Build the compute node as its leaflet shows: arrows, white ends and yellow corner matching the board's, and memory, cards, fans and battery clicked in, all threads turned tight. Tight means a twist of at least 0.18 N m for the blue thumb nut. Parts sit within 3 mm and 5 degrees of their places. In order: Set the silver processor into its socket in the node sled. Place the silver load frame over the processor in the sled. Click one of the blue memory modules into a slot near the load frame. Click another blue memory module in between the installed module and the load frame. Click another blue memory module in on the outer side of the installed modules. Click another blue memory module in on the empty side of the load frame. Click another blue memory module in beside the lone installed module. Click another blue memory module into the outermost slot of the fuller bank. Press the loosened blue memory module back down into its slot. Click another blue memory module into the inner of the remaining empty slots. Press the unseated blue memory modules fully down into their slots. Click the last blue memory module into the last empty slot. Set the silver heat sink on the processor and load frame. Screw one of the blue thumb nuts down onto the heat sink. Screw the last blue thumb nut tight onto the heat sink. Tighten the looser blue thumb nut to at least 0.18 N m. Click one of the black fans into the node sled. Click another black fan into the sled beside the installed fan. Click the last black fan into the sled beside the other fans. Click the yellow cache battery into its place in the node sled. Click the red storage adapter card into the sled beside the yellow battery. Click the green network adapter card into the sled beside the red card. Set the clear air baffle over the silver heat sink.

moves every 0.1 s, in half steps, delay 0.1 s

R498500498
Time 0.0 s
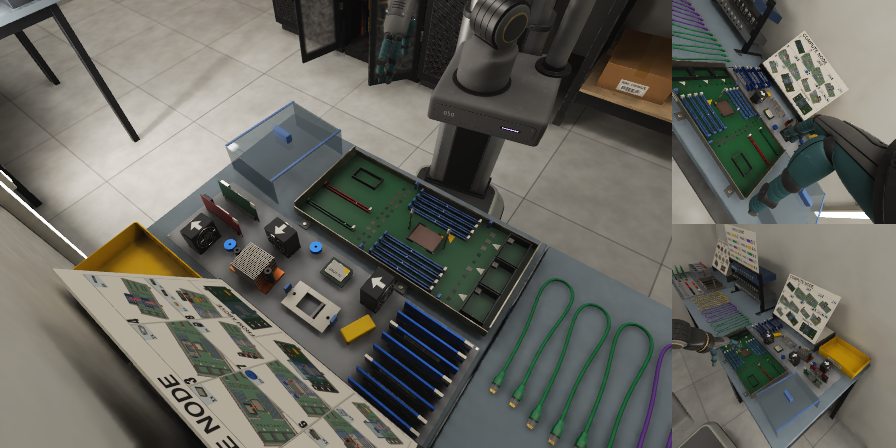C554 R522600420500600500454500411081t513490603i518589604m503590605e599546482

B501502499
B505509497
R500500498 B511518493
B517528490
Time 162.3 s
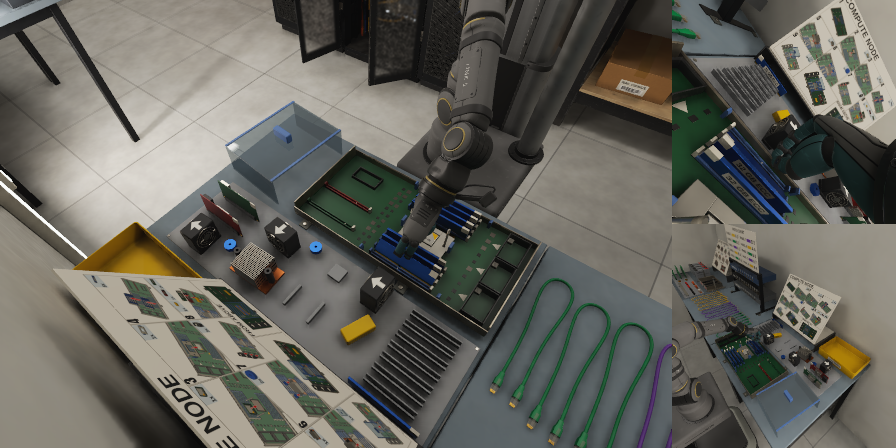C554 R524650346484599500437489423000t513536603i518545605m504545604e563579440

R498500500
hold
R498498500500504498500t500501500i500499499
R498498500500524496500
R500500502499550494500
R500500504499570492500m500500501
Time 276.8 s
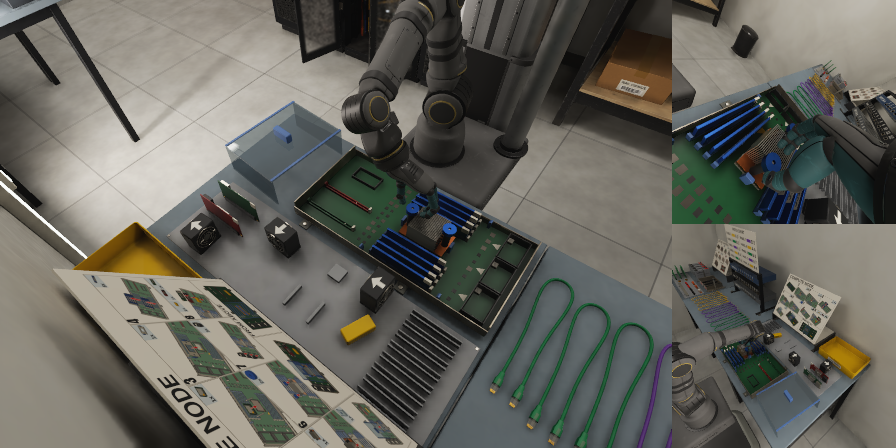C554 R529644368500600500583500444035t513516605i517564605m504564605e543581447

hold
hold
hold
R498500500t500503500i500497500m500498500
Rt500509500i500492500m500492500
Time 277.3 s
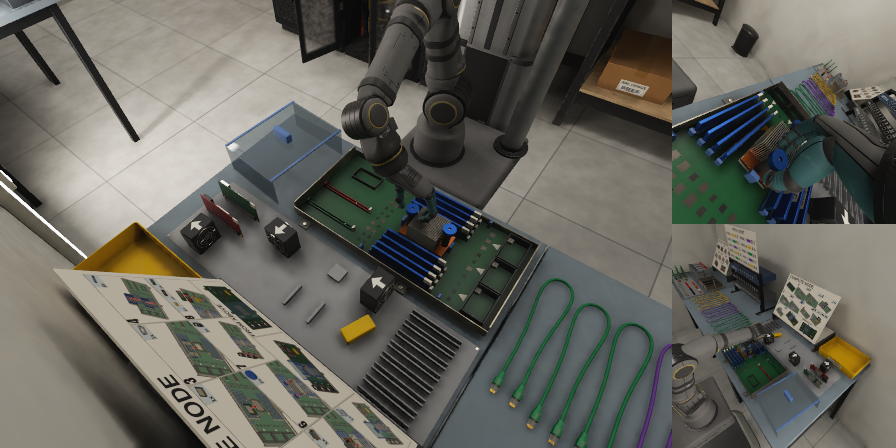C554 R528647368500600500583500444035t513516605i517564605m504564605e541581447

Rt500511500i500488500m500489500
Rt501512497i500493498m500497499
Rt503527489i500484494m500493497
Rt506541476i499475487m500489494
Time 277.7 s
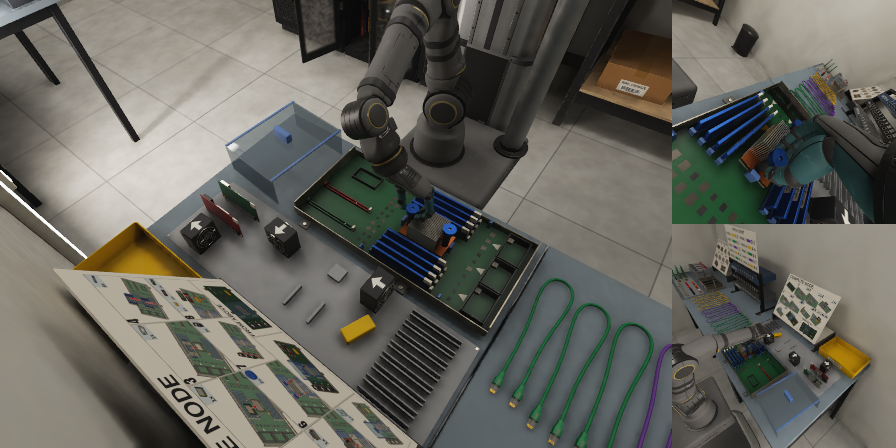C554 R528647369500600500583500444021t513522605i518556606m504555605e541581447

Rt506543473i499472485m500487494
R502498498t505542473i498470485m500486494
R502498498500504500500
R502496496498518500500
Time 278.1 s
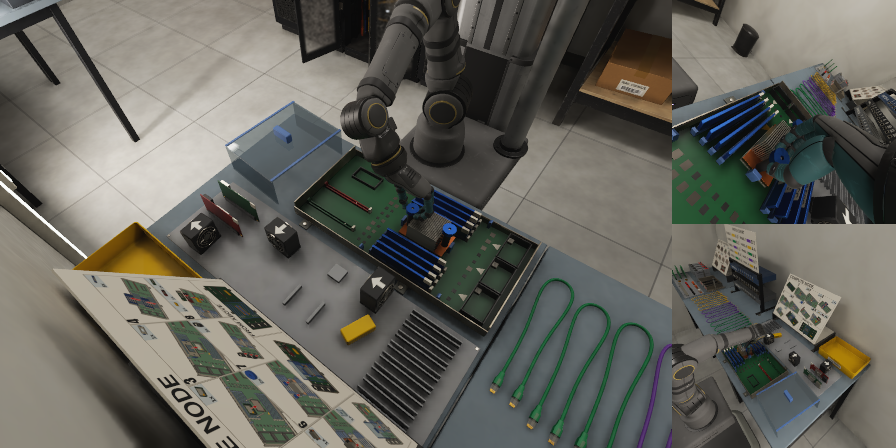C554 R528647369500600500583500444016t514526604i518554604m503554603e541581447

R500498496498534500500e549488502
R500500496500544500500t505540475i499473486m502487495
R498500496500548500500t504538477i499475487m502489495
R498500496500556500500t503536481i499477490m502490496
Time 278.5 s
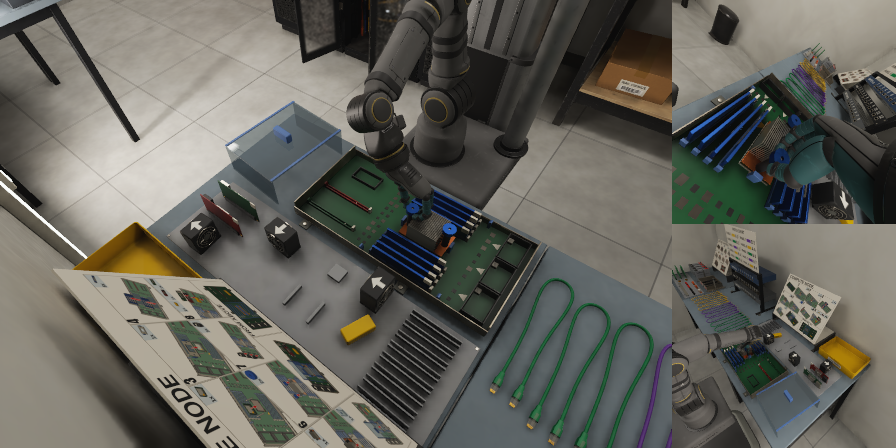C554 R528647369500600500570500429016t513526604i518554604m503554604e547580448

R498500496500578500500t503534482i499478490
R498500496500600500500t503533483i499478491
R496500496498612500500i499479491m500490496
R496500496498616500500t505532485i496481492
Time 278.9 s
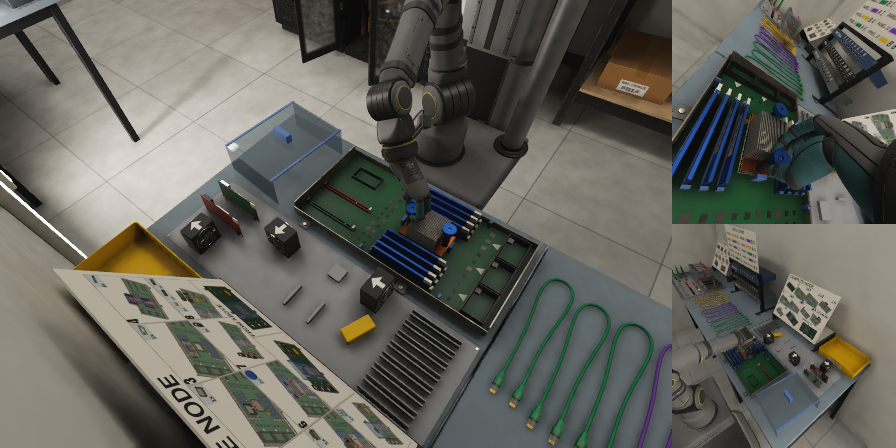C554 R528647369500600501528501404015t510526604i523552604m504555604e547581461

R498498496498618500500t508529486i493483493
R496498496498618500500t511528487
R494500497498618502500
R494500497500618502500t511528487
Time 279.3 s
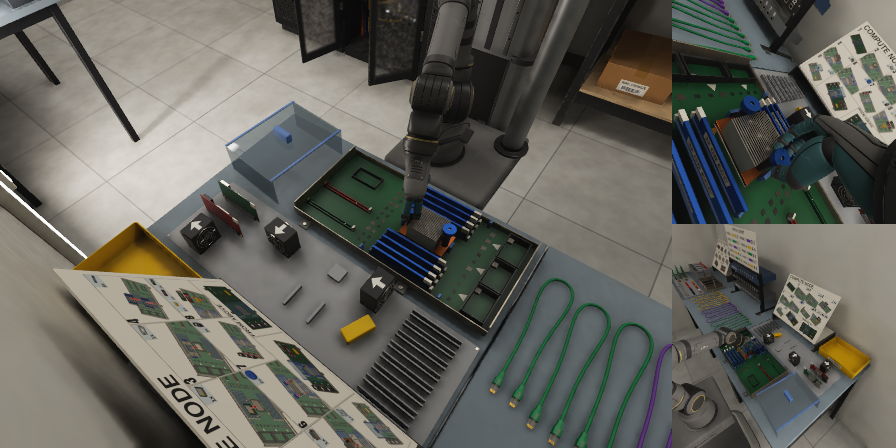C554 R529647369500600500459500409015t508527603i521553605m503555604e559581466

R492500499500618502500
R492500499500620500500t512527488i496482492
R492500501498620500500
R492500503498608502500
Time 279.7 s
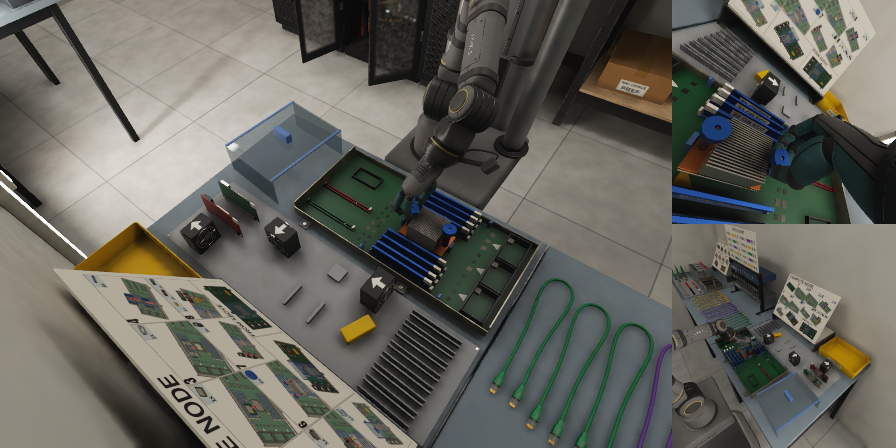C554 R529647368500600501409500458015t508526603i520553605m503555604e568580457

R493500505500572502500t512529487
Rt513530486i496481492
Rt513531485
hold
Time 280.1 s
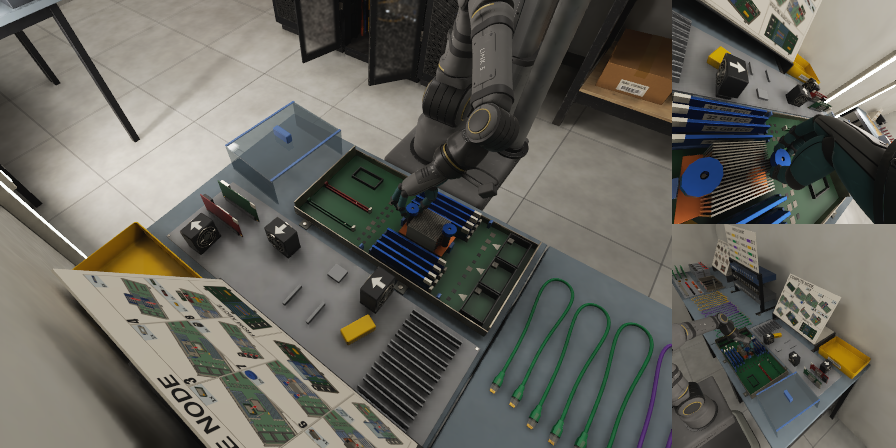C554 R528647368499600500400499496016t509525604i517553605m503555604e563579447

Rt512533484i501480492
R496500500500512500500t509532484i504481492m501494497
R496500500500544500500t508532484
R496500498500576500500i502480492
